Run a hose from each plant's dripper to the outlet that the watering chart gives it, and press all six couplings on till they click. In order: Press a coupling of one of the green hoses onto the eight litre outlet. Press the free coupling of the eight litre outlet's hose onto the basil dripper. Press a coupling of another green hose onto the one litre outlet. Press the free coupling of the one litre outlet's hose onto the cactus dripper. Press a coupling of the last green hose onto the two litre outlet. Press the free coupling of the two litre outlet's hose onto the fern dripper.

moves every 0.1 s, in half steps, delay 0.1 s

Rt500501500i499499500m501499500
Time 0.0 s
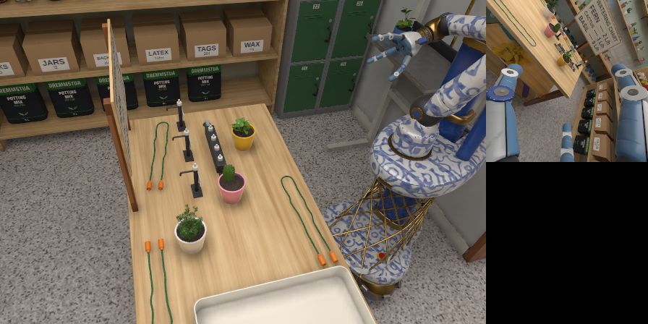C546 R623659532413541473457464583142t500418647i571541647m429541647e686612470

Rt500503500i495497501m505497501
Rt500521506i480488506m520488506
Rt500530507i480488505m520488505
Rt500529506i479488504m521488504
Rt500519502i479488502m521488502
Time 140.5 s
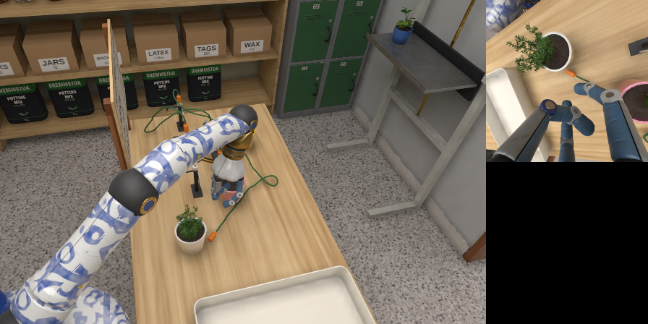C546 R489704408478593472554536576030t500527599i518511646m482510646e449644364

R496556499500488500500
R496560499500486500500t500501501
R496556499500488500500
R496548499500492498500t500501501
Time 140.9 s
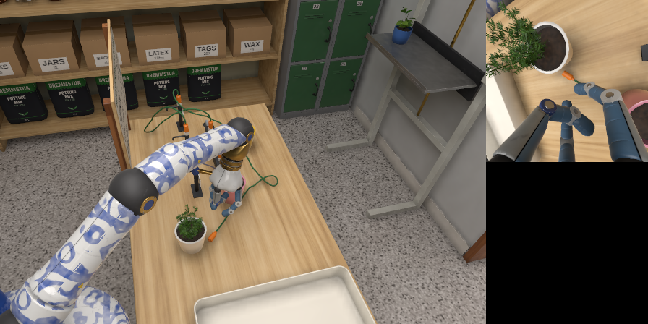C546 R489715408480593470548536580030t500528599i518511646m482510646e449645365

R498540498500496498500t500500502
R498528498t500500502
R500520498t500500502
hold
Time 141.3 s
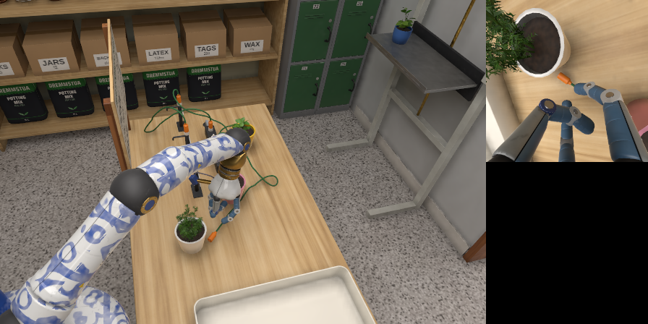C546 R489723407481593469546536581031t500528602i518511646m482510646e449646366

hold
hold
R495512495
R492526488
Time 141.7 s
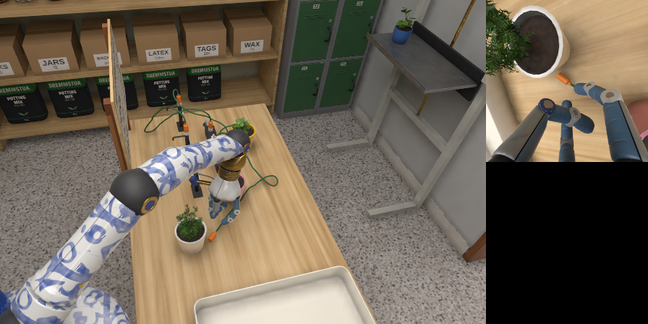C546 R489724407481593469546536581031t500528602i518511646m482510646e449646366

R492538486
R492542486
R494540489
R495532493
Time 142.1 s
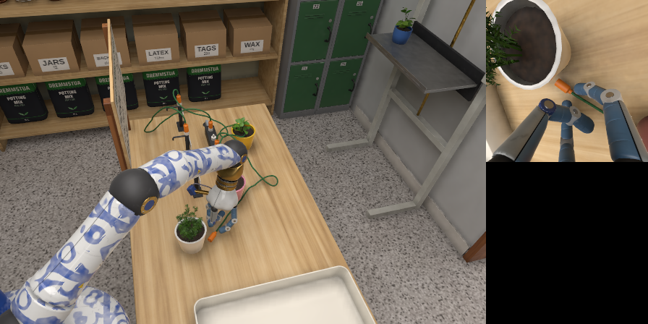C546 R487732405481593469546536581031t500528602i518511646m482510646e449645365

R497526495
R498518498
Ri500501502m499503502
R498514498498500502500i501503504m498506504
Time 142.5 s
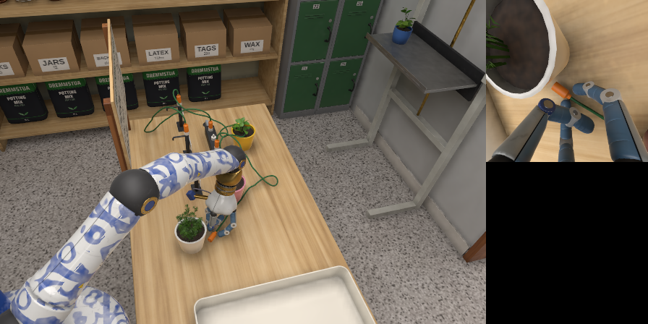C546 R487735404482594470546535582028t500528602i517508645m483507645e450646365

Ri499504503m498509504
Ri500507504m498512504
Ri502510504m498515504
R499514496i504512504m497518504
R499512496
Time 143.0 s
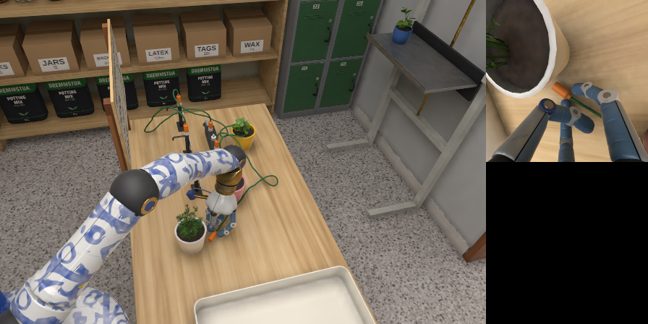C546 R487735404482593470546535581027t500528602i516508646m483508646e450646365

hold
hold
hold
R500516498
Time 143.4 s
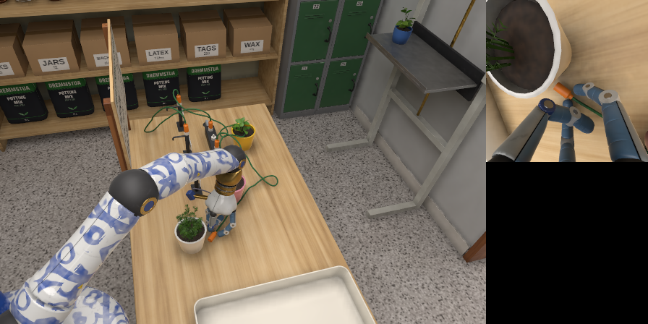C546 R486734403481593469546536581029t500528602i517511647m484511647e450645365

R501516496
hold
hold
hold
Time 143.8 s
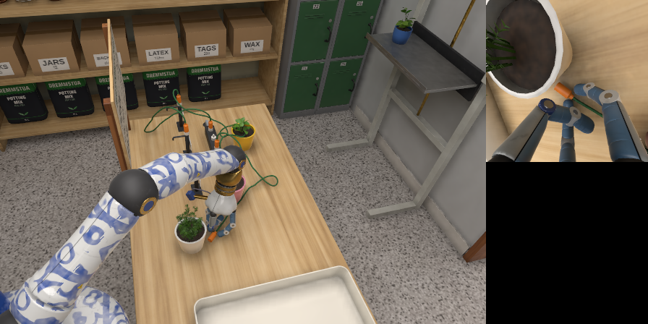C546 R486734403481593470546536581030t500528602i517512647m484512647e450645365

hold
Ri493494500m507493500
Ri486490494m513489494
R500516498
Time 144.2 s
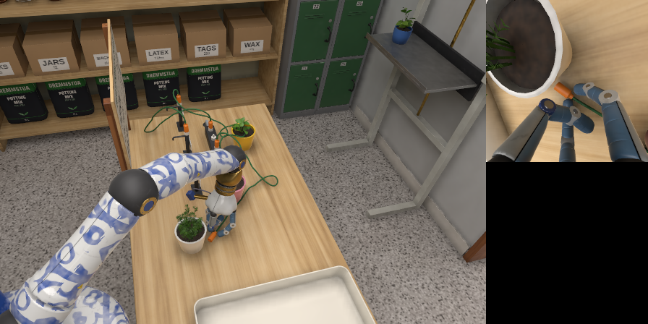C546 R487734403482594470546535581026t500528602i516509647m486509647e450645365

Ri492496496m507496496
Ri496501500m505501499
Ri495500499m506499499
Rt500500499i495498499m506498498
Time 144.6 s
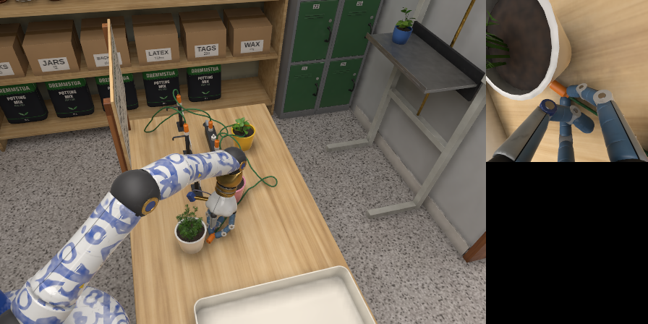C546 R487736403481593469546536581016t500528602i510502644m490502644e450646365

Rt500500498m506497498
Ri495497499m506497498
Rm506497498
Rt500500501i496498499m506497498
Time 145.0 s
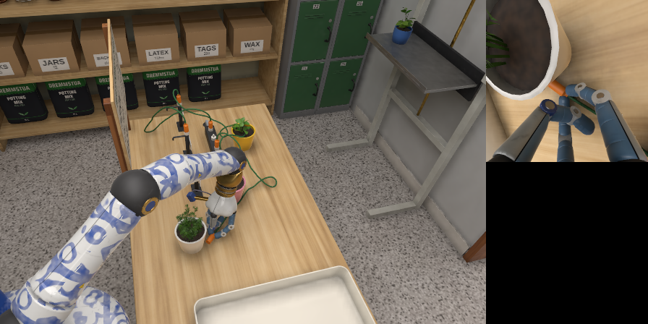C546 R487736403481593469546536581016t500528600i510500645m490500644e450646365

Ri496498499m506497498
Rt500500502i496498499m506497498
R500494500i496498499m506497498
R502486502
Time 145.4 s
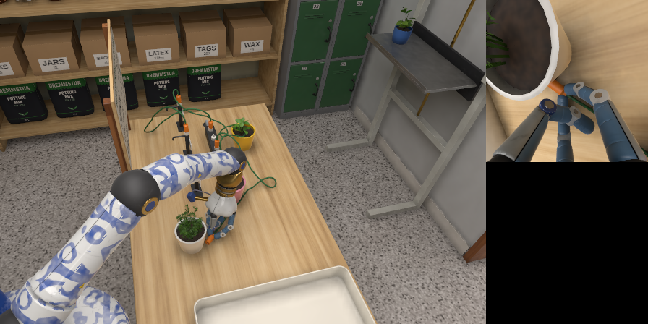C546 R487736403481593469546536581017t500528602i511497645m491497645e450646365

R505476507i494498498m506497497
R506470509t500500498i492496496m507496496
R508468514i490495495m508496496
R506468513i490495495m510496495
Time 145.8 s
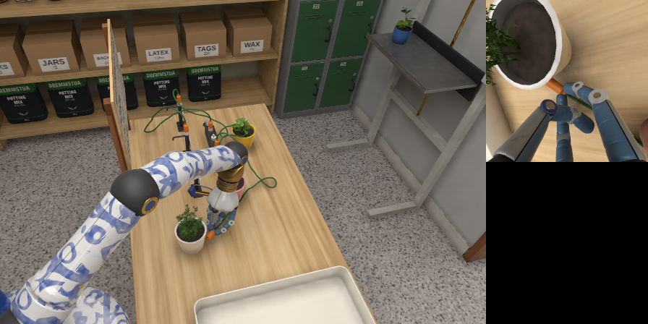C546 R488731405481593469546536581018t500528602i511495645m491494644e450646365

R504480509i489496495
R502492502i489496495m510497496
hold
hold
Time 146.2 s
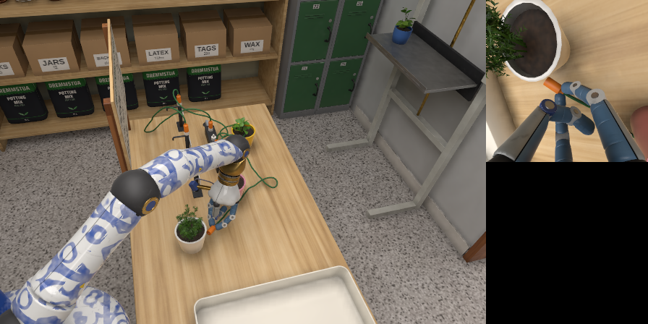C546 R488727406481593469546536581020t500528601i510492645m491492644e450646366

hold
R503486505502500498500
R508472512505500495500
R509456518512500492500
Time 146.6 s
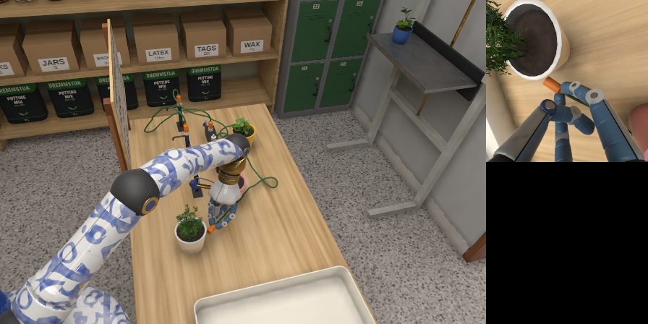C546 R489726407482594470546535582020t500528601i510492645m492491645e450646365

R508446520519500487500
R508436520526502481500
R510428522531504475500
R509422526538504473500
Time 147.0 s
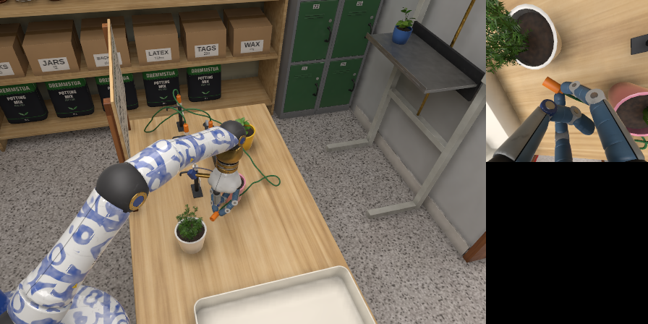C546 R491714412492598484550517585020t500528601i510491645m491491645e446637361

R511422529542504469500
R511424529545504466500
R510426532547504466500
R508432534549502467500
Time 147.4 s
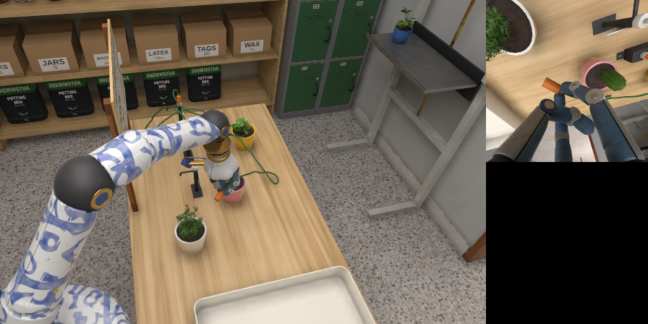C546 R494698419515598514552480583020t500528601i510491645m491491645e436622350

R507438538549502467500
R504442544549504467500
R495448548549504467500
R478462551549504467500
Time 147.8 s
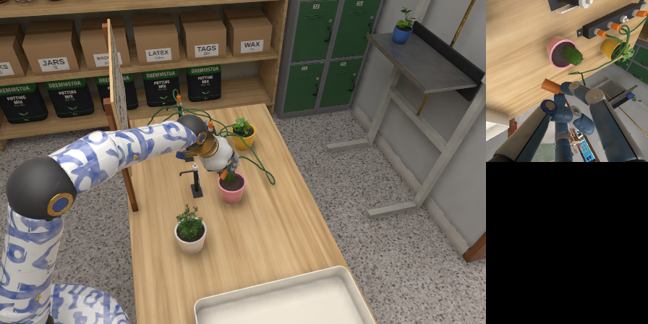C546 R496685428537581546544442568020t500528601i510491645m491491645e425612339

R460480551549502469500
R449498541542500473500
R446510526534500480500
R450514517530500483500e432504534
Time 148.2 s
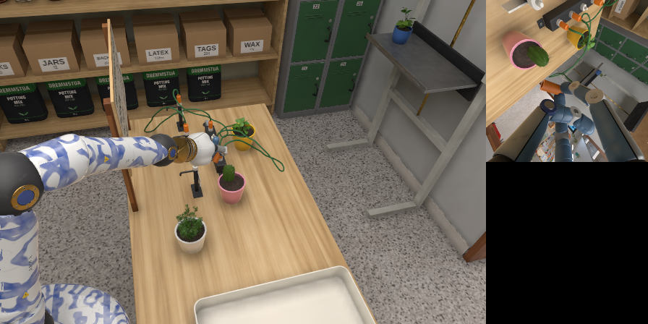C546 R488681438551554567530416545019t500528601i509491644m493491644e414609338

R449520513530502481500t500500502e444510536
R444526508530502479500e451514542
R444528506526502481500e459518543
R450530507521502484500t500500499
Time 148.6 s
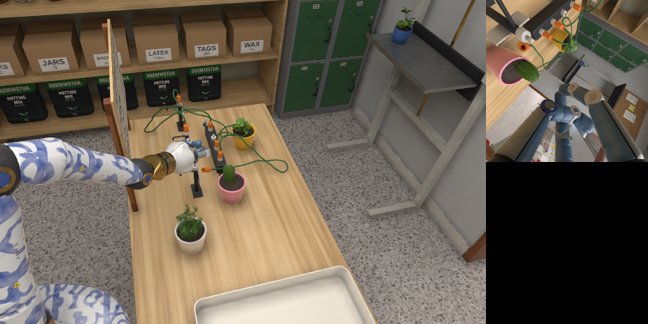C546 R476684441557532576520405526018t500528602i507491643m495491643e402610345

R463530511517502487500t500500498
R475524514510500492500
R490518512505500495500
R498512510502500498500
